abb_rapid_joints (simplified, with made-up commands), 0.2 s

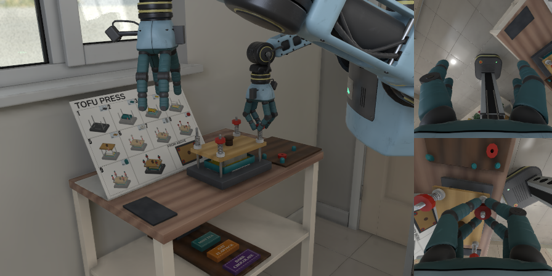R joints 48 111 -61 134 -87 73 59, 300 -397 150, 0 0 -100, -84 54 0, 4, tips 19 -10 131, 19 11 131, -19 10 131, -19 -10 131. L joints 118 24 -99 80 -65 97 -34, 495 86 347, 0 0 -100, 0 -100 0, 112, tips 19 66 131, 19 -66 131, -19 -66 131, -19 66 131. Torso joints 689. Base. Camera 334 778 489, 11 -95 -31, -99 -10 -3
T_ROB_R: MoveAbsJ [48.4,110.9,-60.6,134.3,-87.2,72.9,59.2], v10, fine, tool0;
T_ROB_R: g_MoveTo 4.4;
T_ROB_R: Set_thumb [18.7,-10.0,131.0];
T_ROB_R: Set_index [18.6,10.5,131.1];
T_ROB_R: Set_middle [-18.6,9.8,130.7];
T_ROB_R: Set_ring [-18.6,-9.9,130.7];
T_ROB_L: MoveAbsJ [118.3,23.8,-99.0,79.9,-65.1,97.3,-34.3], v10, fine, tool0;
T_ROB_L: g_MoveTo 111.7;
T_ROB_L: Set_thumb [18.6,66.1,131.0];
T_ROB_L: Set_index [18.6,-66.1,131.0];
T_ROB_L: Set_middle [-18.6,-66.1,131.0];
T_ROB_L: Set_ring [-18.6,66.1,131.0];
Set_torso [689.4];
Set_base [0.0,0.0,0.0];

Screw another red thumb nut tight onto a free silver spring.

T_ROB_R: MoveAbsJ [49.0,110.8,-61.1,134.4,-87.5,73.2,93.9], v20, fine, tool0;
T_ROB_R: g_MoveTo 0.0;
T_ROB_R: Set_thumb [18.3,-6.3,130.1];
T_ROB_R: Set_index [18.6,4.7,129.1];
T_ROB_R: Set_middle [-17.6,6.1,129.7];
T_ROB_R: Set_ring [-17.6,-5.6,129.6];
T_ROB_L: MoveAbsJ [118.4,23.8,-99.0,79.9,-65.0,97.3,-34.3], v10, fine, tool0;
Set_base [0.0,0.1,0.0];
